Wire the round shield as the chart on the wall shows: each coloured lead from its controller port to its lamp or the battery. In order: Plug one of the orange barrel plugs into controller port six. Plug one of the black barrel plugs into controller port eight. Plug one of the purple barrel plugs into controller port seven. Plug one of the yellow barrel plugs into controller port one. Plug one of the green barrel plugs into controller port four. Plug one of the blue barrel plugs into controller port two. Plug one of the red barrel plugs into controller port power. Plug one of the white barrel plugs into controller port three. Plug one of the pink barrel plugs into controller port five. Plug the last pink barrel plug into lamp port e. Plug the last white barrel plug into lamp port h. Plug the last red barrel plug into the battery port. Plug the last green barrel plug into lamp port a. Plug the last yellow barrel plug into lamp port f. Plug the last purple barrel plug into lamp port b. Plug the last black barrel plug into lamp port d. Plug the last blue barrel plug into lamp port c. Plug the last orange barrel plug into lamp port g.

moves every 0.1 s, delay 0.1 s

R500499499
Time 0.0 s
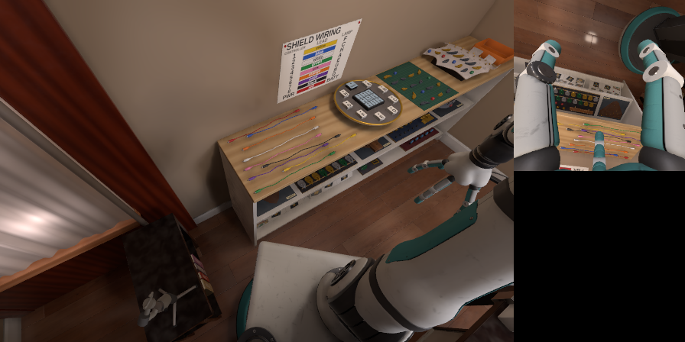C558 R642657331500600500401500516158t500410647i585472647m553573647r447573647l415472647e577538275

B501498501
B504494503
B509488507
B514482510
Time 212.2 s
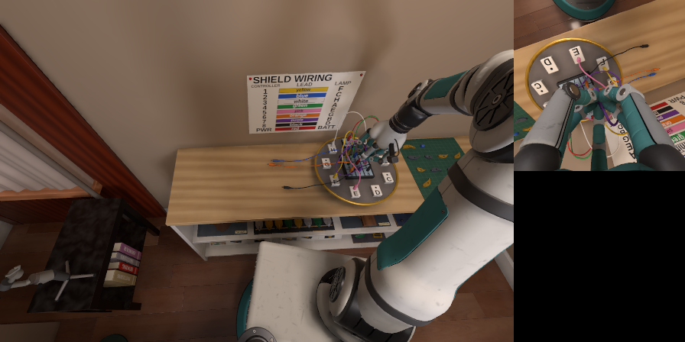C558 R597657363481598505458487590006t500489642i509497642m507508643r493509643l490497642e568539284

R553485513508471497500
R551488519508474498500
R546492528507479501500
R542497535506484503500
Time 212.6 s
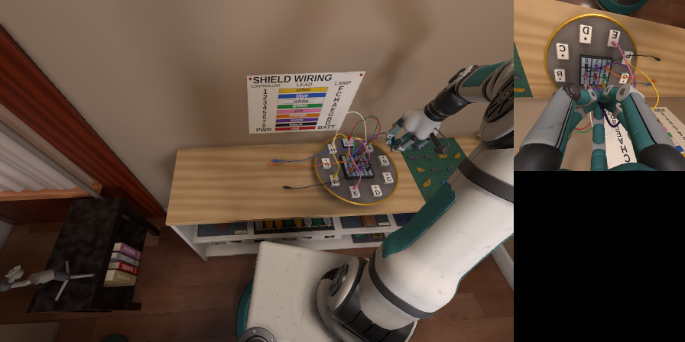C558 R619651371480598508426479564006t500489643i509497642m507508643r493508643l490496642e577543290

R540499538506487504500
R538505537507489505500
R533516532508491508500
R524531523509493511500
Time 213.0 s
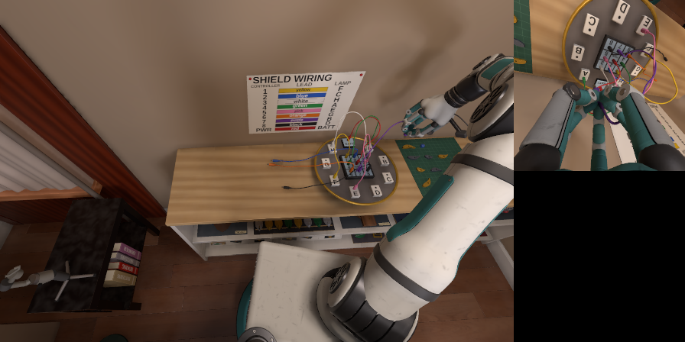C558 R636652387471595512417468546006t500489643i509497642m507508643r493508643l490496642e591558303

R513546510509497513500
R504553501508500514500
R500553498507501514500
R499550498506501512500
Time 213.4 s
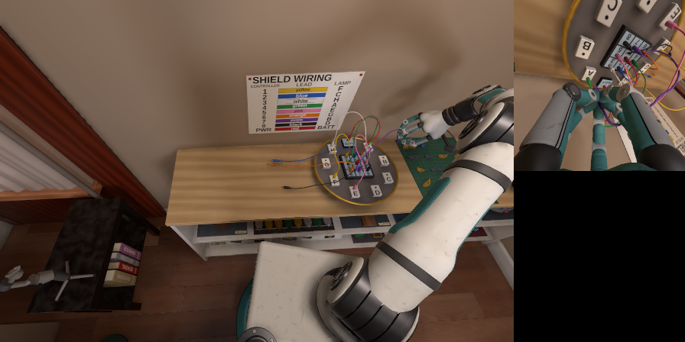C558 R640672392452585520424448538006t500489643i509497642m507508643r493508643l490496642e604576310

R499547499504501508500
R499535499
R499517499501500501500
R499503499501500500500
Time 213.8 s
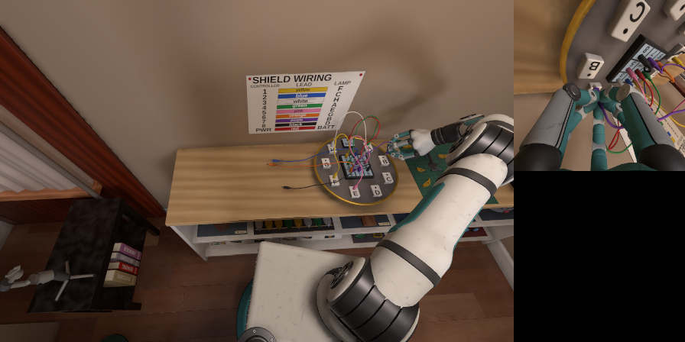C558 R640690391443579524430438535006t500489643i509497642m507508643r493508643l490496642e611591312

R499498499
hold
R499501499500501498500
R498506499501501495500
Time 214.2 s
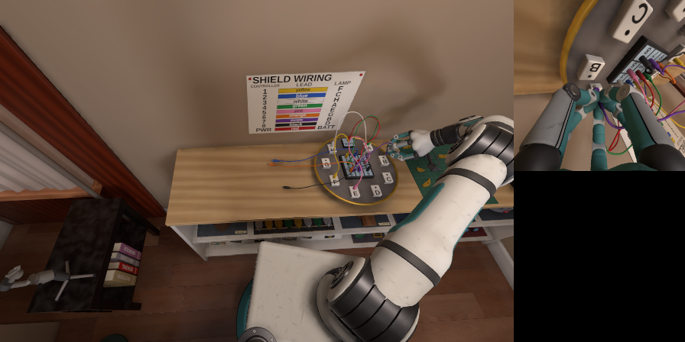C558 R640690392444579525430438535006t500489643i509497642m507508643r493508643l490496642e612592313

R498509498501501494500
R498509498
R499507499500500498500
R499507500
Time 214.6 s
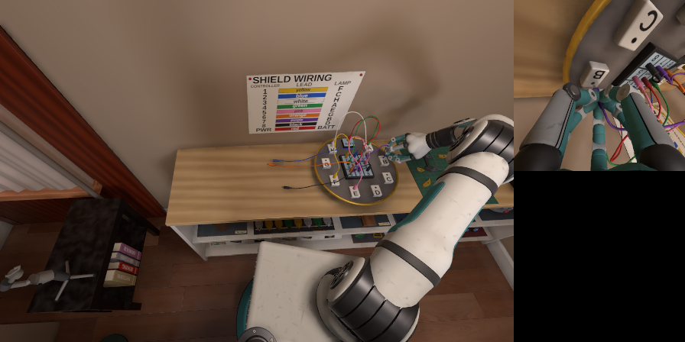C558 R640694391449582526426442535006t500489643i509497642m507508643r493508643l490496642e611589313

R499507500
R499508499
R499509499
R499509499
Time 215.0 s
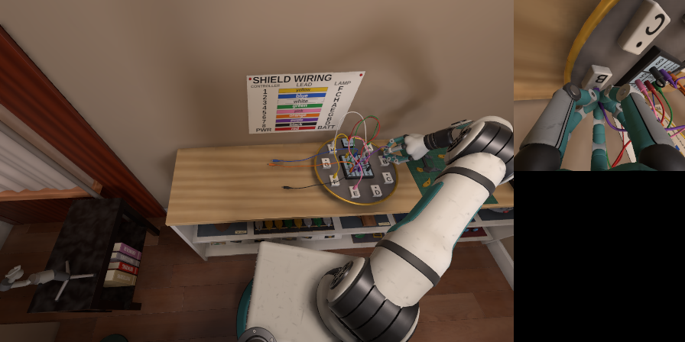C558 R640696392449582526426443535006t500490643i509497642m507508643r493509643l490497642e611591314

hold
hold
R499504499
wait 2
R499501499t500515490i477507483m485480482r516480481l523507482
R499499499t500512492i481506487m487483486r514483485l519506486
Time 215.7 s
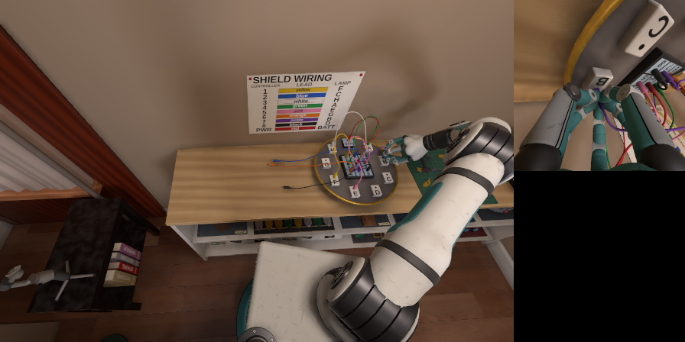C558 R640697392449582526426443535006t500490643i509497642m507508643r493509643l490497642e611592314

R499499499t500507495i487504492m491489491r510488490l513504491
Rt500497500i500500499m499500499r502499498l500500499
Rt500491503i509497503m504508503r496507502l491497503
Rt500490504i511497504m505509504r495509503l490497504
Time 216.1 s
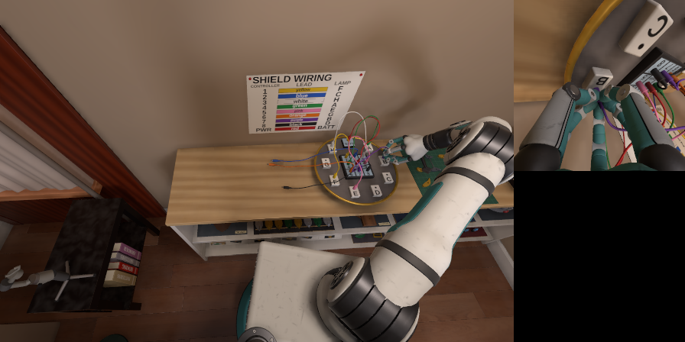C558 R639697392449582526426443535008t500488643i510497643m508509643r492509644l489496643e611591313

Ri511497504m505509504r495509504l490497504
R500498499i506498502m504505502r497506502
R504497497t500496501i503499501r498503501
R510496494m501501500r499500500l499500500
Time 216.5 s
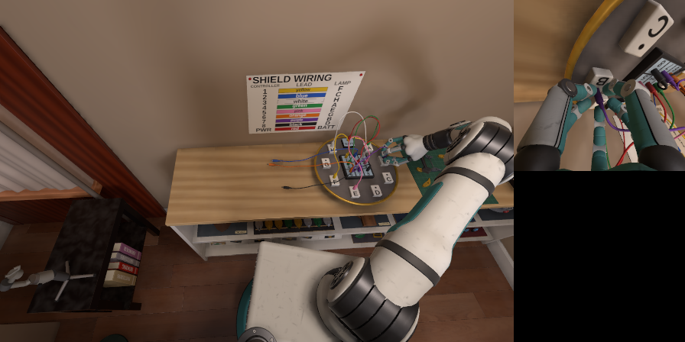C558 R639697391449582526426443535027t500479646i521493647m513518647r487518647l479493647e611591313

R519495489t500496500i502499500m501502500r498501500l498500500
R528494485t500499500i501500500m500501500r499500500l499500500
R530495484t500498500i502499500m501502500r499502500l498499500
R527496486
